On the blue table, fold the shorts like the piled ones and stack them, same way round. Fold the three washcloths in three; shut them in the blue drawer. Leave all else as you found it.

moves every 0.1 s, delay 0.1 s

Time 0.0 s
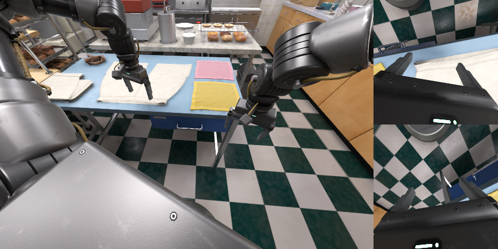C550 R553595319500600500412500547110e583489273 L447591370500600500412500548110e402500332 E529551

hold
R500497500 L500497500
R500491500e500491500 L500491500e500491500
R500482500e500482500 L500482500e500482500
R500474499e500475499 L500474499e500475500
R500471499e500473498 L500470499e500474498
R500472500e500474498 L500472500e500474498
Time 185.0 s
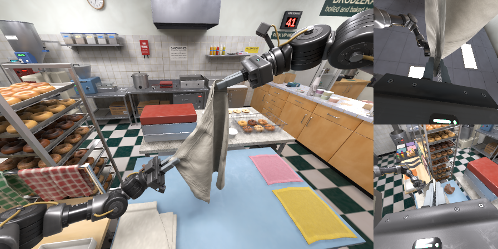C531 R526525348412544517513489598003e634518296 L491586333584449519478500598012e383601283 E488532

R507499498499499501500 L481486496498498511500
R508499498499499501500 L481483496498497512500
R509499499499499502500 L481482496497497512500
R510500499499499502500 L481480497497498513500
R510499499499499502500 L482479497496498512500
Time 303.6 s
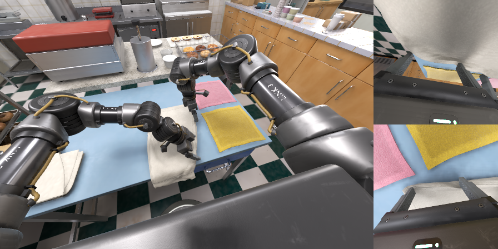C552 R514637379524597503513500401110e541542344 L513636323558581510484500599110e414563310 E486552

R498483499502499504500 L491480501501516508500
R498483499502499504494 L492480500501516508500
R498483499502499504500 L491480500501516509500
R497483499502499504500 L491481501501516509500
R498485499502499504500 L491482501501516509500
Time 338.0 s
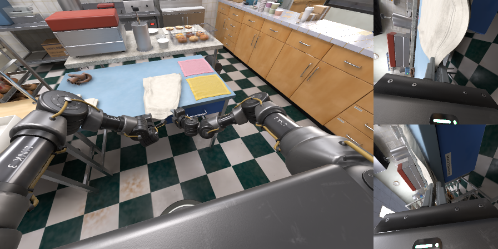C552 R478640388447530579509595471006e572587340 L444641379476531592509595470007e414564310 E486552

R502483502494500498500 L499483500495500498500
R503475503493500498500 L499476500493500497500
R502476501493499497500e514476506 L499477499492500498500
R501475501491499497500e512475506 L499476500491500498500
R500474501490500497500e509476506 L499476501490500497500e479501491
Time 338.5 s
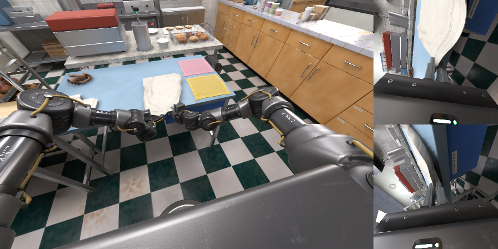C552 R479632389447539576512592462006e578577342 L444632379478540589512591461007e404561307 E486552

R499474501489500497500 L499475501489500496500
R500474501489500496500 L498474501489500496500
R500473501488500496500 L499473500489500497500
R500473500488500496500 L499473500489500497500
R499473500488500496500 L500473500489499497500
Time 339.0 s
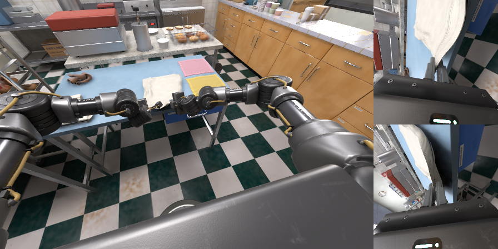C552 R478619389449554567516583446006e578567345 L443620380481557580517582446007e399557306 E486552

R500473500489500495500 L499473500489499497500
R500472500490500496500 L499472500490500497500e503471503
R500472499491500496500 L499472499491500497500e502465499
R500470499491500497500 L499470499492500497500e504462500
R499469499491500497500 L500470498492500498500e505461498
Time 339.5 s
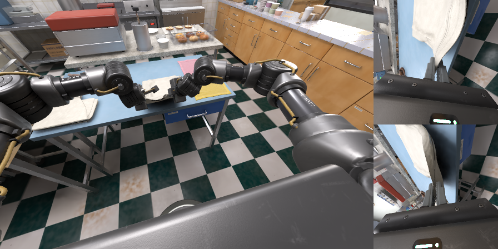C552 R478606389453568557521571433006e573553347 L443607380484570569522571433007e400542306 E486552

R499470499491500497500 L499470498491500498500e507460497
R499469499492500497500 L499469498491500498500e507460495
R499469498492500497500 L499468498491500497500e507462494
R499468498492500497500 L499469497492500497500e508463493
R499468498492500497500 L499469498492500497500e509464492
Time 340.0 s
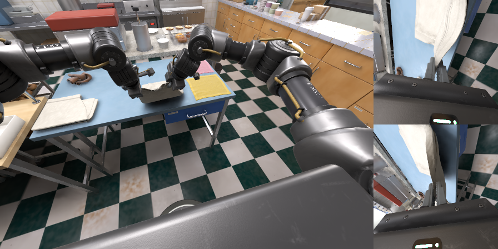C552 R477589389456578545524559423006e567540346 L442591379488581557525558423007e403524304 E486552

R499468498492500497500 L499469498492500498500e512466492
R499469499491500497500e485467494 L499469499492500498500e514468492
R499471499492500498500e486465492 L500471498492500498500e514471493
R500480499495501498500e491474494 L499480499e510481495
hold
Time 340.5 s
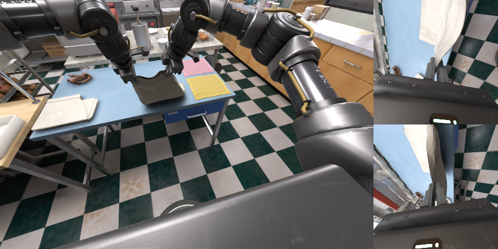C552 R477576388460585535526548416006e561526344 L442577378491588547527548416007e409510300 E486552

L500499499499500500500
hold
hold
hold
hold
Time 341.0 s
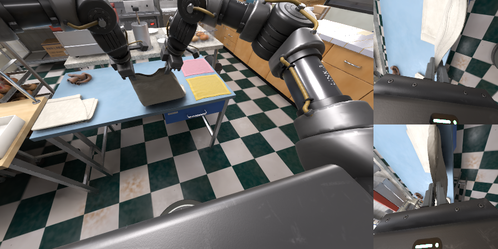C552 R477576388460585535526547416006e560525344 L442577378491588546527547416007e409509300 E486552

hold
R500499499
hold
hold
L500499499
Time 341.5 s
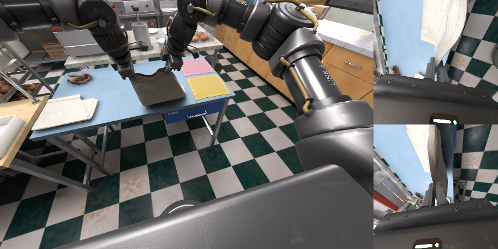C552 R477576388460585535526547416006e560525344 L442577378491588546527547416007e409509300 E486552

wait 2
R500499500
R500493499499500500500 L500493499
R500482497497500500500e497481494 L499482497498500499500e505484493
R500472495496500499500e494469490 L499472495497500498500e509477490
R500467494496500499500e491465487 L499468494496500498500e511475489
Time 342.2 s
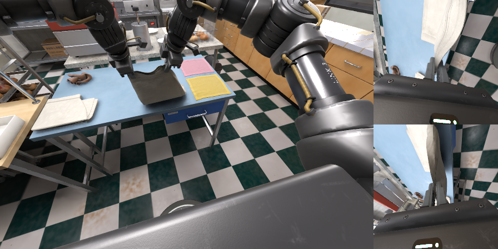C552 R477570387461586532526544414006e559519341 L441572377492589544527545415007e411504297 E486552

R500467494496500498500e490467486 L499468494496500499500e513477490
R500467496496500499500e489468485 L498468495496500499500e515478490
R500469497496500499500e487469484 L499469496496500499500e515481491
R501469497496500499500e486471483 L499470495496500499500e516483492
R500469496496500498500e484472482 L499470495495500499500e518483491
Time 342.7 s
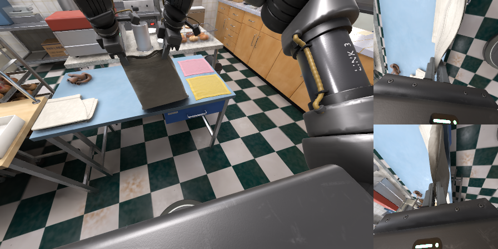C552 R477555386462589526527538412006e554504334 L441556375494592538528538412007e417494293 E486552

R500469495496500498500e482474481 L498469494496500499500e520483492
R500470495496500498500e481475481 L498470494496500499500e520486493
R500470495496500499500e480477480 L498471494496500499500e522487493
R500471494497500499500e482479480 L499472493496500499500e522487492
R501472492498500499500e486481480 L498472492e518487490
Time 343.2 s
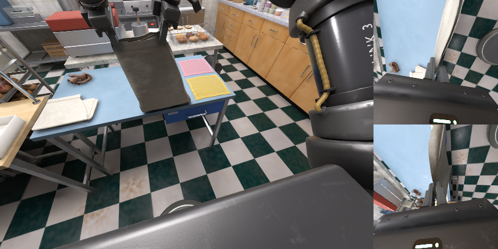C552 R477541383464591520528531409006e545493325 L440543372496595532529531409007e427487290 E486552

R501473491e489482482 L499473490e514487490
R500473489499500500500 L498474489499500500500
R500474488 L498475487
R500475487499500499500 L498475487
R500475487499500499500 L499475486e510486486
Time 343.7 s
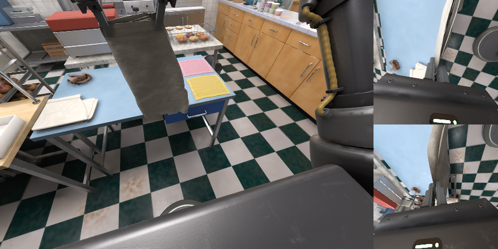C552 R477528378464592519529530409006e540485317 L440530367497595530529530409007e433482285 E486552

R500475486 L499475485499500500500e511486485
R500475484e495486482 L498476484
R500476484499500500500e496485482 L499476485499499500500
R501476486 L499476486
R501475487499500499500 L499476486499500500500
